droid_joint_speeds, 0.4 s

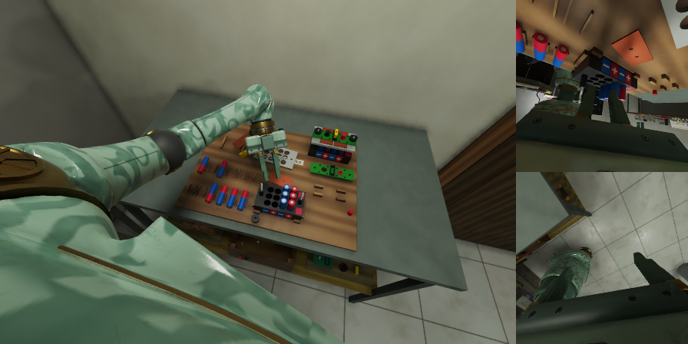R joints 8 42 12 115 152 165 114, 356 -434 145, 0 0 -100, 0 -100 0, 110. L joints 46 27 -37 63 138 -138 120, 439 195 88, -49 -54 -68, 71 -70 4, 25. Torso joints 362. Base. Head 32 55. Camera 119 39 608, 49 31 -82, 54 -84 0

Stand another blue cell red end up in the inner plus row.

[0.00, 0.00, 0.00, 0.00, 0.00, 0.00, 0.00, 0.00, -0.04, 0.37, -0.44, 0.60, -0.14, -0.09, -0.44, 0.77, -0.002, 0.000, 0.000, 0.000, 0.00, 0.00]
